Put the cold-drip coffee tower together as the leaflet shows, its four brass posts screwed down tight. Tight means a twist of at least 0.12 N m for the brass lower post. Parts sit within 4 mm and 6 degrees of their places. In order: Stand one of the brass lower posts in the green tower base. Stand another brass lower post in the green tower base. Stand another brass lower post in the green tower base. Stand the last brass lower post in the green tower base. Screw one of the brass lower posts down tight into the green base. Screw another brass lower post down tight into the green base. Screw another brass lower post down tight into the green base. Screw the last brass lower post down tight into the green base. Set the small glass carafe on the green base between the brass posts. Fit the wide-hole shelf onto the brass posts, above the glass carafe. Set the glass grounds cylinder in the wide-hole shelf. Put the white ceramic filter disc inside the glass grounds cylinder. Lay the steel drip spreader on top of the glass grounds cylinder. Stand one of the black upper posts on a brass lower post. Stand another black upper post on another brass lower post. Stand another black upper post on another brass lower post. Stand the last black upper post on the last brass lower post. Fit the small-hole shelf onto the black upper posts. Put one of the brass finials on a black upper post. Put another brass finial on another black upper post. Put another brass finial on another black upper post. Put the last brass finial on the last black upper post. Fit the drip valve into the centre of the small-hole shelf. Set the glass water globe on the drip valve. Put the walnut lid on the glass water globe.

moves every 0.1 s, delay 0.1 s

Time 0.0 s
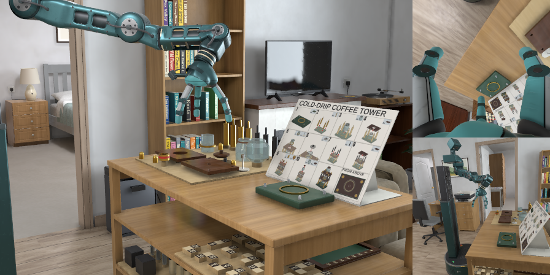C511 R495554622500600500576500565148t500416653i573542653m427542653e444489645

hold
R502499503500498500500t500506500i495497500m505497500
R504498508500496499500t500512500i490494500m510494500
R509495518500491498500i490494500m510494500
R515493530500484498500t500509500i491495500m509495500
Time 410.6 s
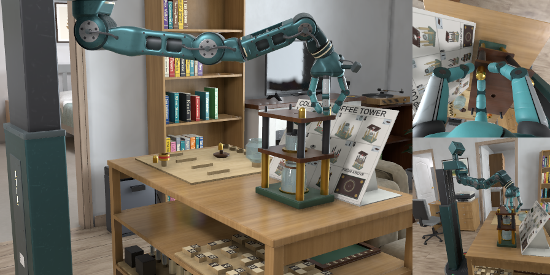C511 R584548609503600502403504478032t500476653i521512652m479512652e502505615

R500486501
R501475501498498499500
R502468501495494498500
R506470502488486497500
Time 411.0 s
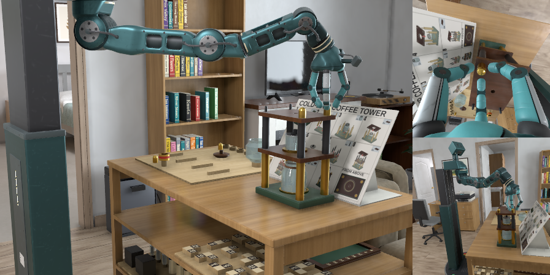C511 R585540609504600501403504476032t500476653i521512652m479512652e502500616

R511479505480477495500
R517489509472469494500
R521497512468464493500
R524500517466461493500
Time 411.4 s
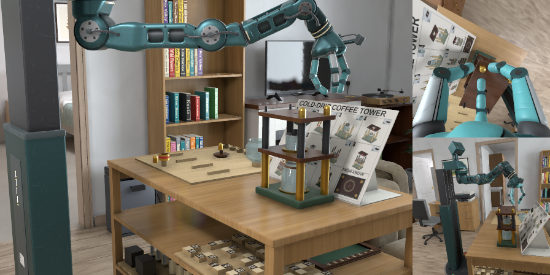C511 R589533610513597478414500449032t500476653i521512652m479512652e503496621

R525502520466461493500
R525501526467462492500
R525501531468462492500
R523501537468463493500
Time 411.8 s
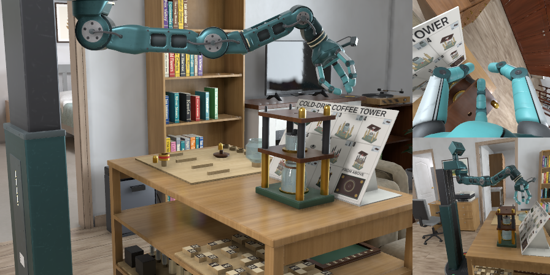C511 R601532619547572450457469415032t500476653i521512652m479512652e503505633

R522501541469465493500
R519501546470466493500
R516501548471467493500
R512500551472467494500
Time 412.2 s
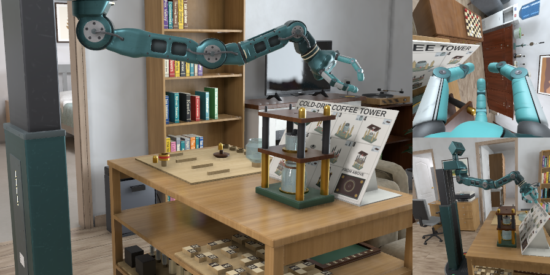C511 R611532637578544455494435425032t500476653i521512652m479512652e501511642

R508500553473468494500
R505500556474469494500
R501501557474470494500
R498500557475471494500
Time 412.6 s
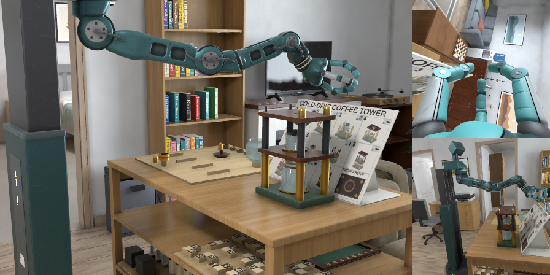C511 R615532657594526478513413453032t500476653i521512652m479512652e499514647

R494500556475472494500
R491499553477473494500
R488500551478474494500
R486501550477474494500
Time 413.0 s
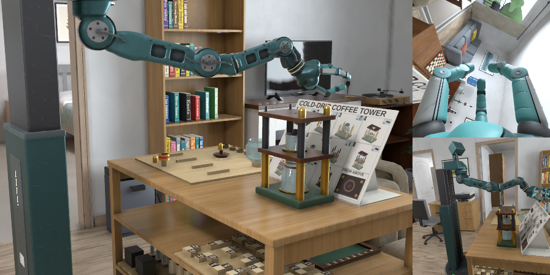C511 R612531683598515514516401497032t500476653i521512652m479512652e496517656

R483501552476473494500
R479503553476473494500
R475506552475472493500
R471511550474472493500
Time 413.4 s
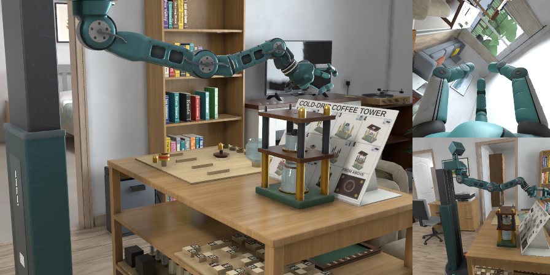C511 R604532706588517545501406534032t500476653i521512652m479512652e494518662

R469514548474471493500
R467517545473471493500
R465518543472470492500
R462519539471469492500
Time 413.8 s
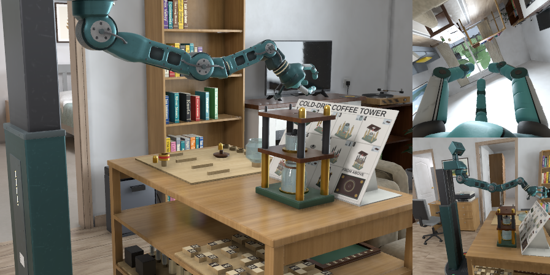C511 R591539726566532568472426562032t500476653i521512652m479512652e490520668

R460518535471469492500
R458519531469468491500
R457520527468466490500
R457522521466465489500
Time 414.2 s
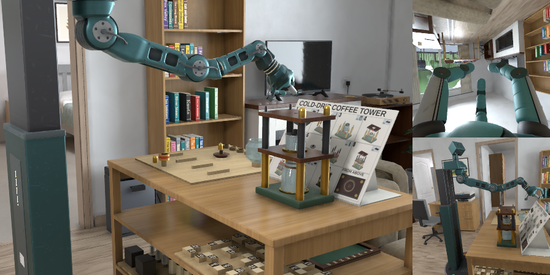C511 R573547741538557573435461565032t500476653i521512652m479512652e485521675

R458523516465465489500
R461523510463464488500
R464523506463464488500
R470523502467467489500
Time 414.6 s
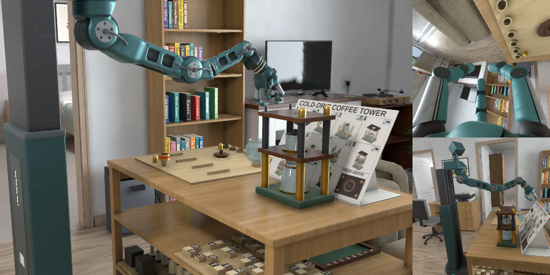C511 R556558746518585550406500533032t500476653i521512652m479512652e479523682

R476523499472472490500
R485519498480481493500
R492513499488489496500
R497506499495495499500
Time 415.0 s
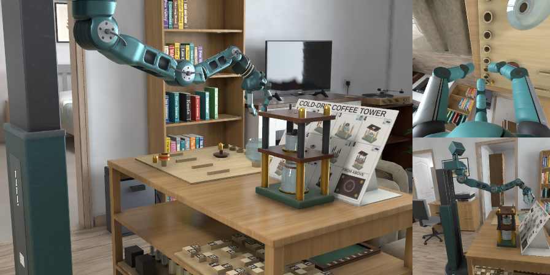C511 R547566745516596522402518495032t500476653i521512652m479512652e474526686

R499503499
R500501499500500500500
hold
R500500500
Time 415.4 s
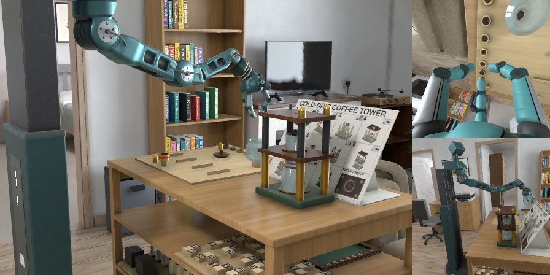C511 R547568745516597520402518492032t500476653i521512652m479512652e474526686

hold
B498500505
B494500513
B489500523
R497498500 B484500533
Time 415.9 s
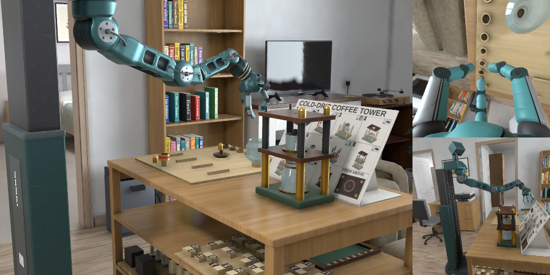C511 R543568747515597521402518490032t500476653i521512652m479512652e470526687

B479499542
R497499501 B475499551
B472499558
B469498564
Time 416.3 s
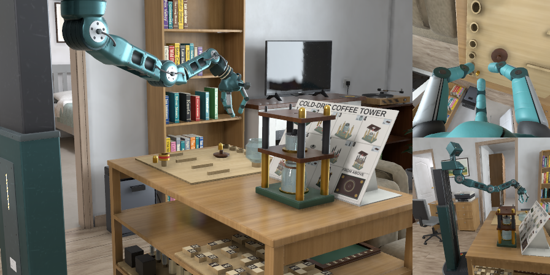C511 R522568757513597522404518480032t500476653i521512652m479512652e458526689

B466498571
R499499500 B463497576
B461497580
B459497583
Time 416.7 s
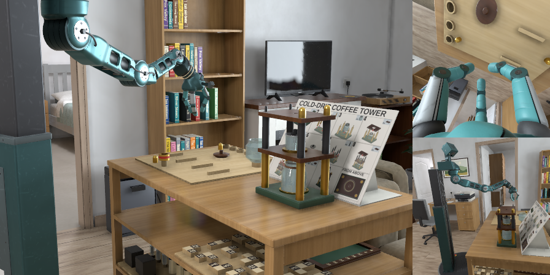C511 R475568771508597524411518458032t500476653i521512652m479512652e424526690

R500499499 B458497583
B458497585
B459496586
B459496585
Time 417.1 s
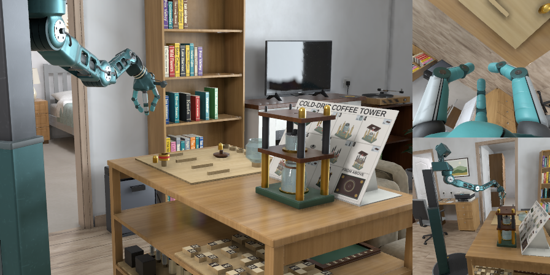C511 R423568773502597526424518438032t500476653i521512652m479512652e393526681

B460497580
B462497575
B464497572
B467497567
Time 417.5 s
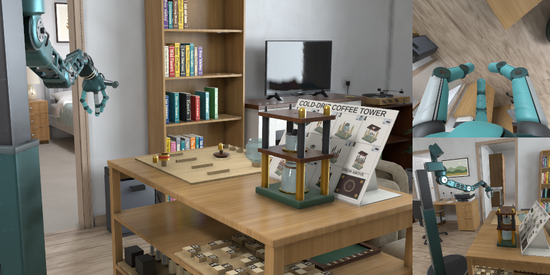C511 R380568765497597526438518424032t500476653i521512652m479512652e373526671

B470498559
R501500501 B474498552
R502501501 B478498545
B482499537
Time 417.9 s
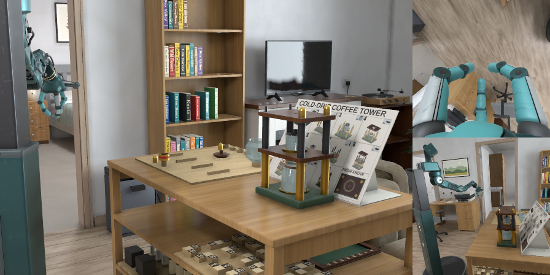C511 R344567750492597525453518414032t500476653i521512652m479512652e354526657

R502501501 B486499527
B491499518
hold
R502501502 B503499503
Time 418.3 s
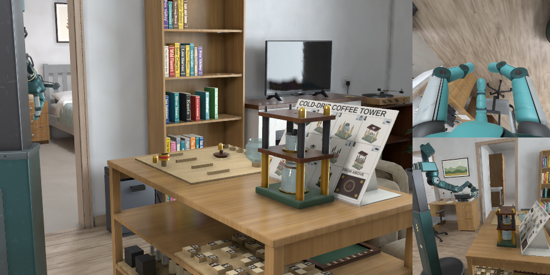C511 R328567741490597524460518410032t500476653i521512652m479512652e346526649

R502501502 B511499501
B521499503
B531499504
B541500507
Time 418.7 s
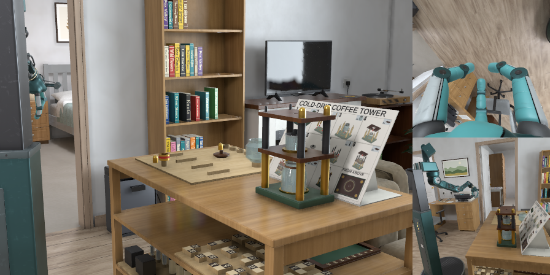C511 R330567745490596524460518410032t500476653i521512652m479512652e347526653

B549500507
B556500505
B561500504
B566501504
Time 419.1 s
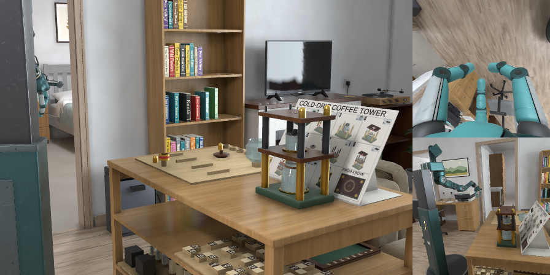C511 R327567764490597524460518410032t500476653i521512652m479512652e345526672

B570501504
B572501503
R499501501 B573501502
B572501502
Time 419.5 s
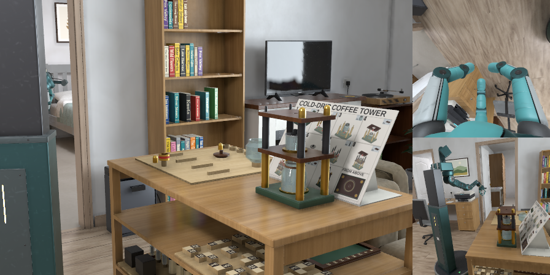C511 R323568796490597524461518410032t500476653i521512652m479512652e340526708

B570501501
B566501500
B562501499
B556500499
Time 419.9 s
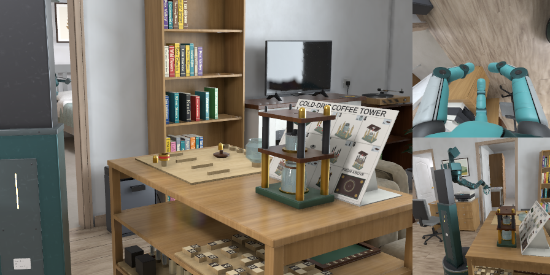C511 R319568825490597524461518410032t500476653i521512652m479512652e337526736

B548500498
B540500499
B531500500
B522500500
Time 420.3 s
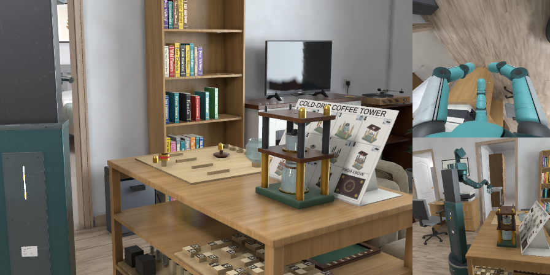C511 R317568844490597523461518410032t500476653i521512652m479512652e335526753

B512500500
B504500498
B500500491
B500500481
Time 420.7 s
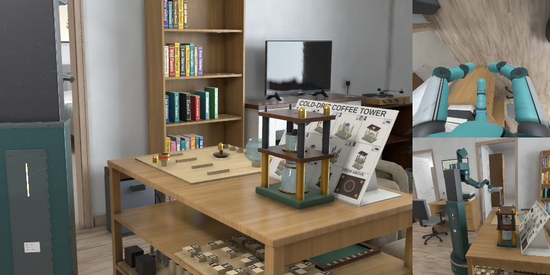C511 R317568849490597523461518410032t500476653i521512652m479512652e335526756

B502500471
R502501502 B503500462
B504500454
R502500501 B505500447
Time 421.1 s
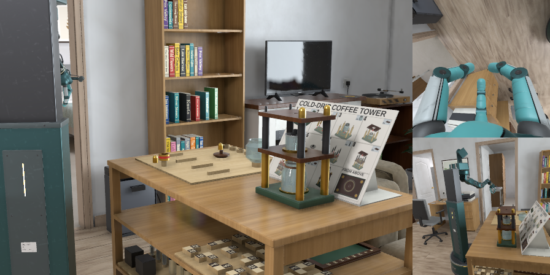C511 R334568852492597524453518414032t500476653i521512652m479512652e345526759

R501499499 B505500440
R501499499 B505500433
R501500499 B506500427
B507500422
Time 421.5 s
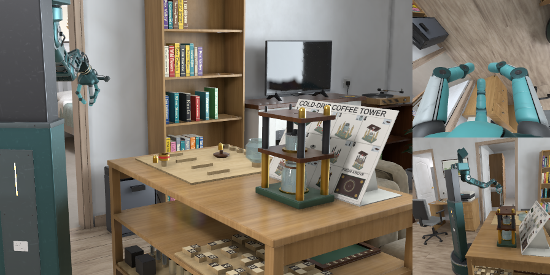C511 R368567856496597526438518423032t500476653i521512652m479512652e364526762

R501501500 B507500418
B507500416
B507500415
B507500414
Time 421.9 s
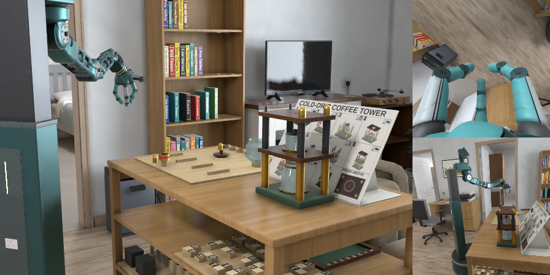C511 R414568851502597526422518440032t500476653i521512652m479512652e388526761

B507500413
B507500415
B507500418
B506500423
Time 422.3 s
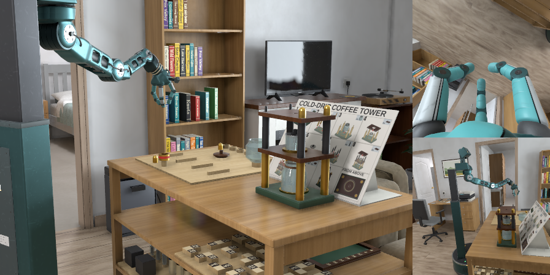C511 R454568838508597525411518458032t500476653i521512652m479512652e407526757

B506500427
B506500433
B505500439
R500500501 B504500447
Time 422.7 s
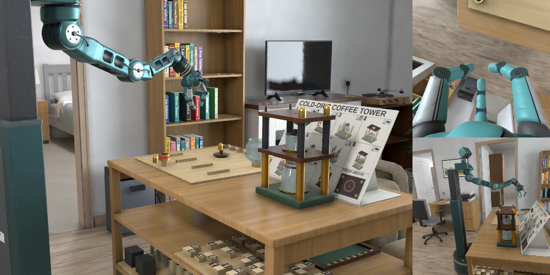C511 R489568816513597523404518477032t500476653i521512652m479512652e426526747

B504500456
R499499501 B504500465
B503500473
R499500501 B501500483
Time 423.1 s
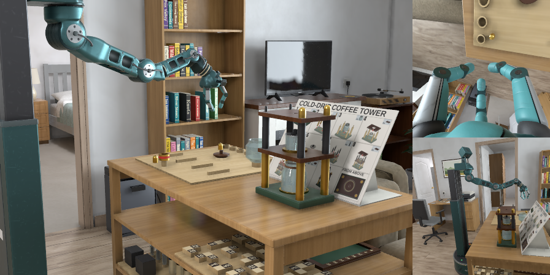C511 R510568798516597520402518491032t500476653i521512652m479512652e438526738

R498500501 B500500493
hold
hold
hold
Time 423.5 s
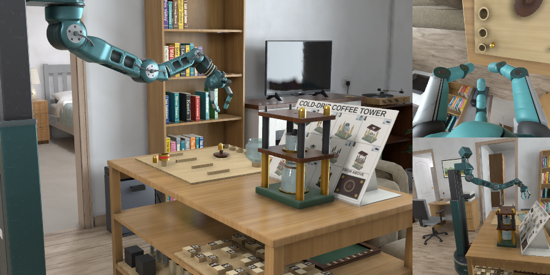C511 R512568795516597520402518494032t500476653i521512652m479512652e439526737

hold
hold
hold
hold
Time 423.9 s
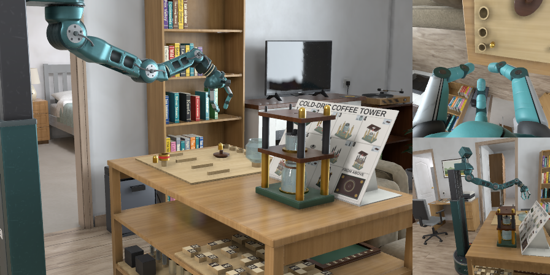C511 R512568796516597520402518493032t500476653i521512652m479512652e439526738

R500503500e500503500
R500510500e500510500
R500518500e500518500
R500524500e500523500
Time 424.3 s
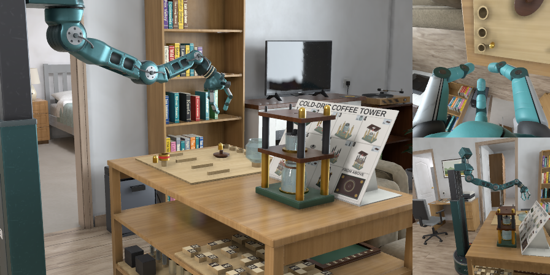C511 R512572796516597520402518493032t500476653i521512652m479512652e439530738

R500528500e500524500
R500526500e500523500
R500523500e500522500
R500521500e500522500
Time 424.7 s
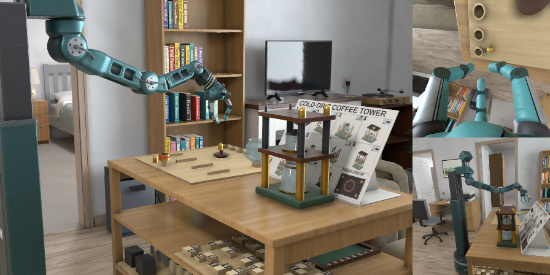C511 R512583796516597520402518493032t500476653i521512652m479512652e439540737

R500520500e500521500
R500519500e500520500
R500519500e500520500
R500520500e500520500
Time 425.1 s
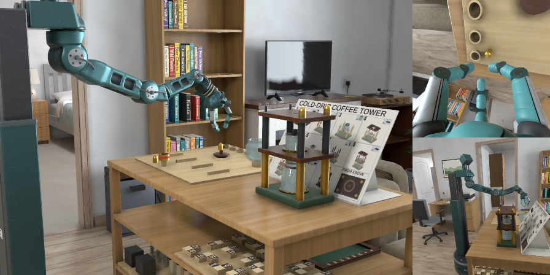C511 R512590796516597520402518493032t500476653i521512652m479512652e439546737

R500520500e500520500
R500516500e501519501
R500509500e501514501
R500502500
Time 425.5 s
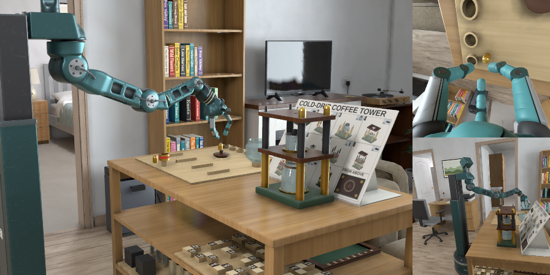C511 R512597796516597520402518493032t500476653i521512652m479512652e439554737

R500499500
hold
hold
hold
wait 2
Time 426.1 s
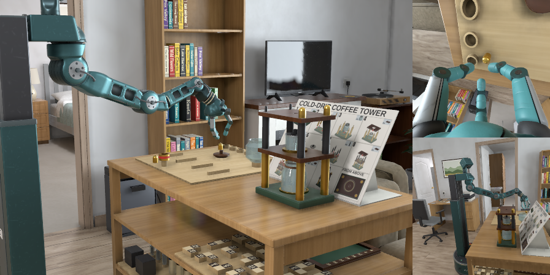C511 R512597796516597520402518493032t500476653i521512652m479512652e439556738

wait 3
R501502498
R502505496
R503513495
R502520497
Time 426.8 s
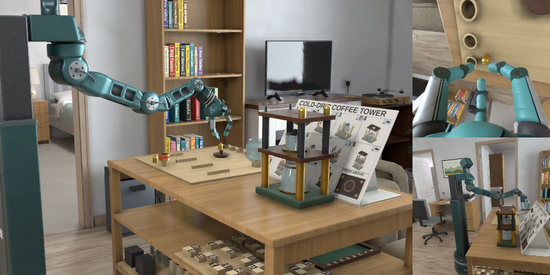C511 R513598795516597520402518493032t500476653i521512652m479512652e439556737

R501525498
R500524500t500503500i498499500m502499500
R500517500t500509500i493496500m507496500
R500508500t500512500i490494500m510494500
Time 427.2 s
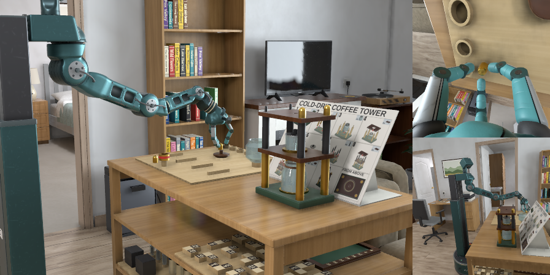C511 R513608794516597520402518493030t500477653i520512652m480512652e438559736

R500503500t500506500i495497500m505497500
Rt500505498i494496497m506496497
Rt500510494i487492492m513492492
Rt500516490i480488486m520488486
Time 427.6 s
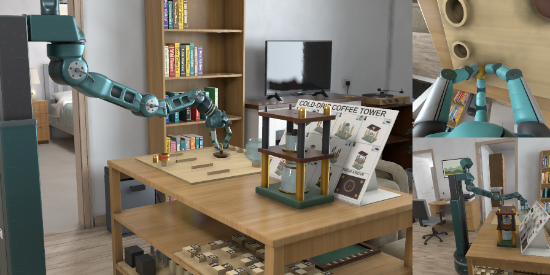C511 R513609794516597520402518493016t500484653i515508652m486508653e438559736

R500500500
Ri481489488
Rm519489488
Rt500512494i484491491m516491491
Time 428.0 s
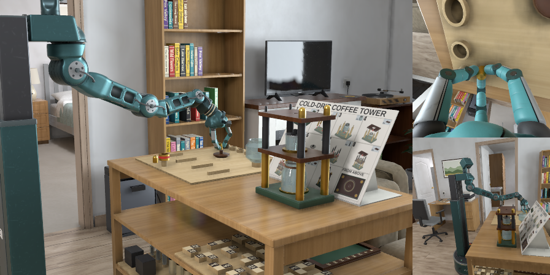C511 R513610794516597520402518493014t500486651i514508651m487508651e438559736

R500499500t500509496i488493493m513493493
R500495500e500495501
R500488500e500487501
R500479500e500480501
R500472500e500478501
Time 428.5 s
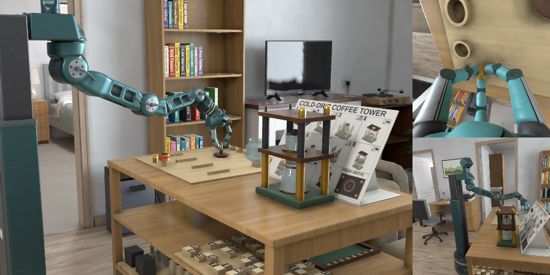C511 R513607794516597520402518493015t500485651i514508651m487508652e438557736

R500473500e500479501
R500478500e499480500
R500480500e499480500
R500481500e499480500
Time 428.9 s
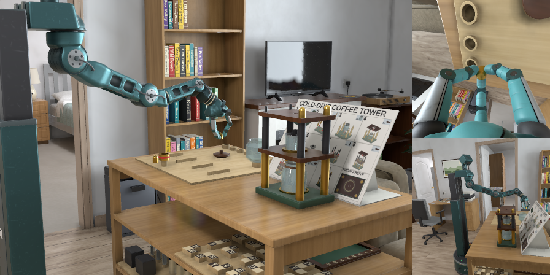C511 R513596794516597520402518493015t500485651i514508651m487508652e438546736

R500482499e499480500
R499487499e499481500
Re499490501
R500500500
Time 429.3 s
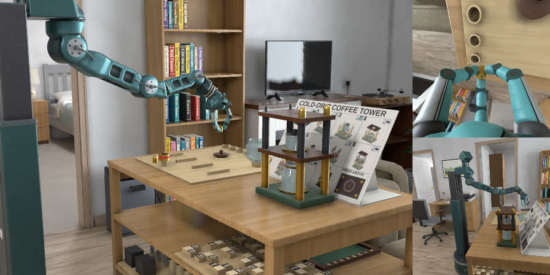C511 R513589794516597520402518493015t500485651i514508651m487508652e438539736

hold
hold
hold
R504496494500502500500
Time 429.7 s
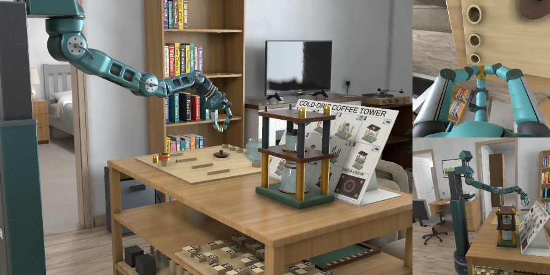C511 R513590794516597520402518493015t500485651i514508651m487508652e438539736

R510494487499503500500
R520490474499505500500
R529485461499507500500
R536480448499509501500
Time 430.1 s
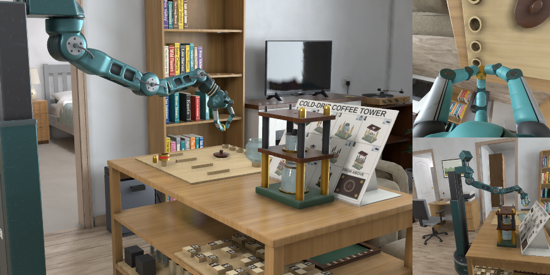C511 R519587787517597518402518498015t500485651i514508651m487508652e442538732

R538477440499510501500
R537477437499511501500
R533478438499511501500
R529478438499511501500
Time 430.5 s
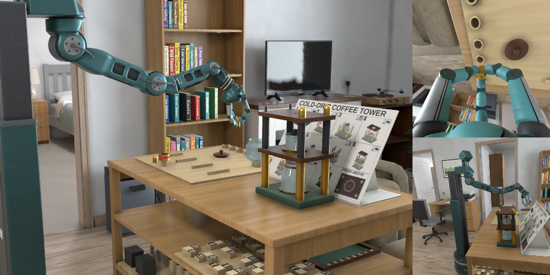C511 R534578762518597515402517513015t500485651i514508651m487508652e451535721

R526479437499510501500
R524478436499510501500
R522478435499510502500i487492493
R519477431498511502500
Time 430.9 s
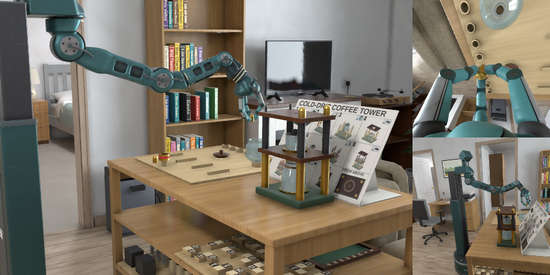C511 R543570739519598511404515525015t500485651i514508651m487508652e456533713

R517476428498511501500
R513477429499511501500
R510478431499511501500
R506478432499510502500
